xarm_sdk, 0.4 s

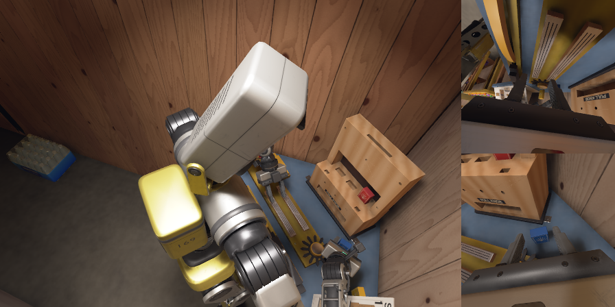R 431 -230 70, 73 30 -62, 38 -93 0, 58. L 318 41 84, -3 -64 -77, 100 -5 0, 44. Base. Camera -68 -329 1018, 27 55 -79, 89 -45 -1
right.set_servo_cartesian([431.5, -230.1, 70.1, -180.0, -51.9, 22.1])
right.set_gripper_position(446)
left.set_servo_cartesian([318.4, 41.4, 84.3, 179.8, 40.0, 86.9])
left.set_gripper_position(336)
base.move(0.0, 0.0, 0.0)

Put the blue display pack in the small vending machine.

right.set_servo_cartesian([436.0, -228.0, 61.5, -180.0, -51.8, 22.5])
base.move(-0.2, 0.0, 0.0)
